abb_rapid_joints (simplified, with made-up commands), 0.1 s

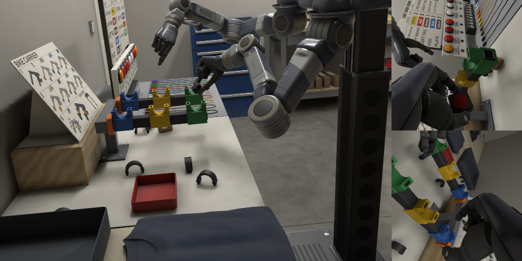R joints 49 83 -62 82 98 -74 -69, 580 -191 295, 50 -1 -87, 1 100 0, 33, tips 15 14 124, 15 79 125, 6 44 74, -10 40 66, -22 39 60. L joints 26 52 -80 124 12 -73 0, 449 -32 221, 70 5 -71, -30 93 -23, 20, tips 16 -21 124, 16 -68 125, 7 -45 63, -10 -43 56, -22 -42 51. Torso joints 574. Base. Camera 507 1362 560, -2 -94 -34, -100 5 -8
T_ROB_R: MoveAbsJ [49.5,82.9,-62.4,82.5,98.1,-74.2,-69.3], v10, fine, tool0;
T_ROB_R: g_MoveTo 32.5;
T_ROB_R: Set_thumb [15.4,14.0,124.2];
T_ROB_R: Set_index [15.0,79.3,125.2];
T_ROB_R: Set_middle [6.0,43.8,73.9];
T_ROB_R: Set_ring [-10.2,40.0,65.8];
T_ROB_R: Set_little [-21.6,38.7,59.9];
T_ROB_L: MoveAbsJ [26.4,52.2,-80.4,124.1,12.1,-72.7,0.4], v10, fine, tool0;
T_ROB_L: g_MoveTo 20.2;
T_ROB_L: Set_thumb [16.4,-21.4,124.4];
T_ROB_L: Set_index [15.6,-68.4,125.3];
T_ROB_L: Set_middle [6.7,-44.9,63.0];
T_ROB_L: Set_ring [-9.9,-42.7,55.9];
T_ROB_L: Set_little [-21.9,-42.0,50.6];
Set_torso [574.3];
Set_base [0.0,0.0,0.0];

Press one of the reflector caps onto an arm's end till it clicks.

T_ROB_R: Set_thumb [15.5,13.8,124.2];
T_ROB_R: Set_index [15.0,79.0,125.2];
T_ROB_R: Set_middle [5.8,43.4,73.4];
T_ROB_R: Set_ring [-10.2,39.9,65.8];
T_ROB_R: Set_little [-21.4,38.7,59.9];
T_ROB_L: MoveAbsJ [22.2,51.2,-86.8,124.6,3.9,-73.0,-0.8], v300, fine, tool0;
T_ROB_L: g_MoveTo 4.9;
T_ROB_L: Set_thumb [18.4,-44.5,118.3];
T_ROB_L: Set_index [18.5,-46.5,118.4];
T_ROB_L: Set_middle [6.8,-45.0,62.9];
T_ROB_L: Set_ring [-10.0,-42.9,55.9];
T_ROB_L: Set_little [-21.5,-42.0,50.5];
Set_base [-0.1,0.0,0.0];
